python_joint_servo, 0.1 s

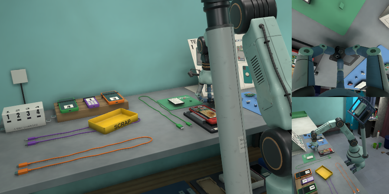R joints 12 14 90 -2 59 79, 519 -123 27, 5 -9 -99, 0 -100 9, 30, tips 0 -24 133, 19 10 132, -20 11 132. Torso joints 25. Base. Camera -443 540 440, 89 -33 -32, -37 -93 -6
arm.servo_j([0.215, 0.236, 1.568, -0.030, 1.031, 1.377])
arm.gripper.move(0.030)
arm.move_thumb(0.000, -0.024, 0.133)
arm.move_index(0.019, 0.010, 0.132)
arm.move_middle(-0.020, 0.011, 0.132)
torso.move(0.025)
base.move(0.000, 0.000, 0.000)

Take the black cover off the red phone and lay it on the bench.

arm.servo_j([0.216, 0.275, 1.545, -0.029, 1.050, 1.372])
arm.gripper.move(0.015)
arm.move_thumb(0.000, -0.018, 0.129)
arm.move_index(0.012, 0.006, 0.128)
arm.move_middle(-0.013, 0.006, 0.128)
